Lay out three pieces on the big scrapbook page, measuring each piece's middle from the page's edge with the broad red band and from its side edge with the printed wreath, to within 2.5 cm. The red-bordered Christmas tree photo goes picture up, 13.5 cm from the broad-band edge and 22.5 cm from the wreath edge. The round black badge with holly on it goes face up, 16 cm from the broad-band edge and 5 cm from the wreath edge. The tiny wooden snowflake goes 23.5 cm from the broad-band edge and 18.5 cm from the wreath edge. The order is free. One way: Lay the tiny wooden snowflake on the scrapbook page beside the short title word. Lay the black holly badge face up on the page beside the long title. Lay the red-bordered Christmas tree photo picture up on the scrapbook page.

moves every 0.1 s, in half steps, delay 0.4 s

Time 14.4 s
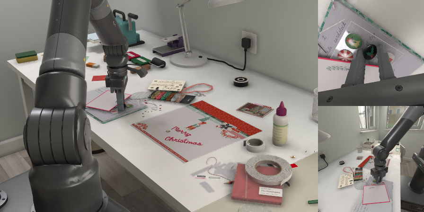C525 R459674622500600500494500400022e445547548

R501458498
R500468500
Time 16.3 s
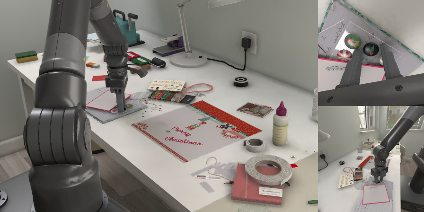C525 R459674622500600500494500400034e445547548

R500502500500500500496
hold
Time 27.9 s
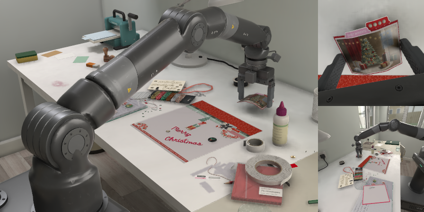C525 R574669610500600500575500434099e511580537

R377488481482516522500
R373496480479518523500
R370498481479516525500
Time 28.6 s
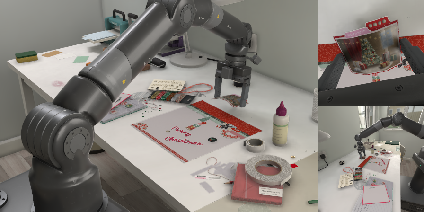C525 R549666606485598489566501425099e503568538

R416520489490506512500
R450528494
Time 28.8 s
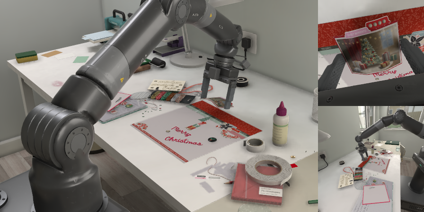C525 R536666604476596483562501422099e500565539

R478526498
R492518500
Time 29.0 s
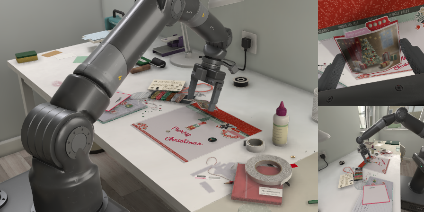C525 R524666603468593479557501418099e497562539

hold
R502504501
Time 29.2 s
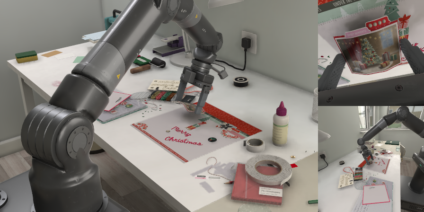C525 R514668601464590476555500416099e495561540

hold
hold
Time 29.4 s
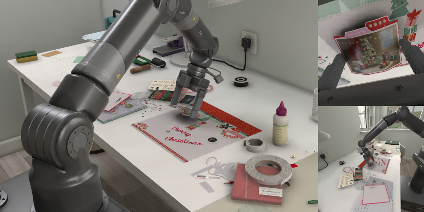C525 R511671601463590476555500416099e494561541

R501498498
R501498498500500500511
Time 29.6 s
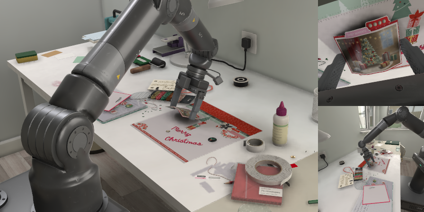C525 R511672601463590476555500416099e495562541

hold
R500500500
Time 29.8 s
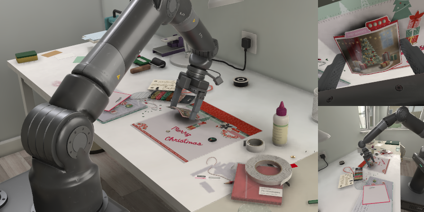C525 R511672601463590476555500416099e495562541

hold
hold
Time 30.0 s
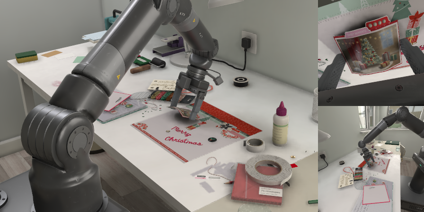C525 R511672601463590476555500416099e495562541

hold
R500494500
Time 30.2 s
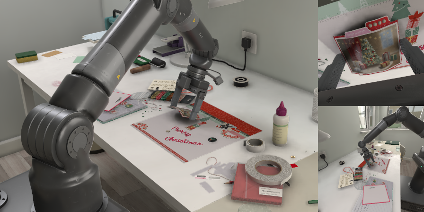C525 R511672601463590476555500416102e495562541

R500486500
R500468500
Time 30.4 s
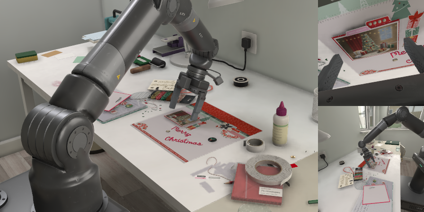C525 R511672601463590476555500416110e495562541

R500446500
R500426500
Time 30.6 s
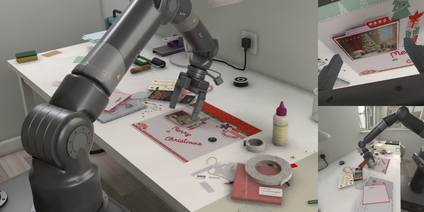C525 R511672601463590476555500416110e495562541

R498416499
R498430499
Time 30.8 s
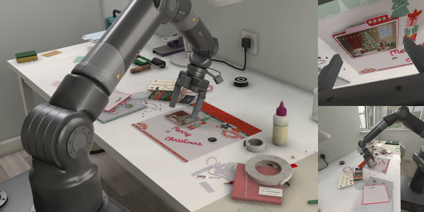C525 R511670601463590476555500416110e495561540

R500462500
hold
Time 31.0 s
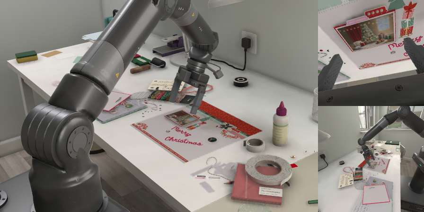C525 R511664601463590476555500416110e494559539

hold
hold
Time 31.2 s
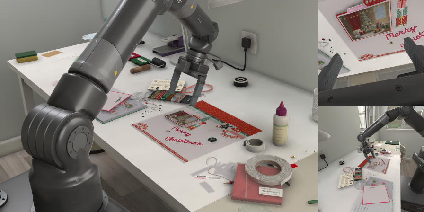C525 R511656601463590476555500416110e492555537

hold
hold
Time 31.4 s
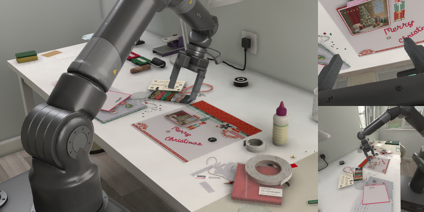C525 R511653601463590476555500416110e491553536

hold
hold
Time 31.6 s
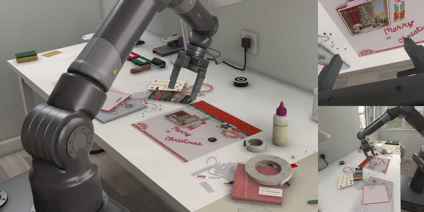C525 R511653601463590476555500416110e492553536

hold
hold
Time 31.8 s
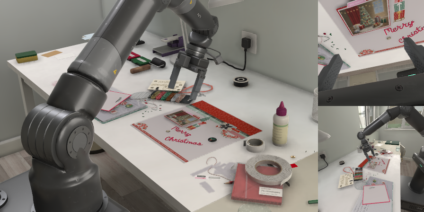C525 R511653601463590476555500416110e492553536

hold
hold
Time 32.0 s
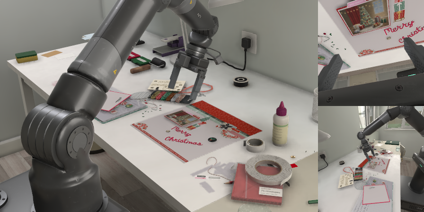C525 R511653601463590476555500416110e492553536

hold
hold
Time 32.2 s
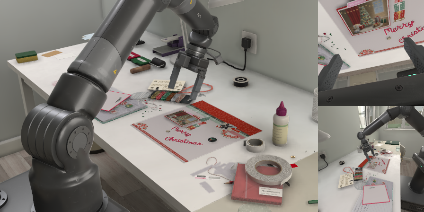C525 R511653601463590476555500416110e492553536

done
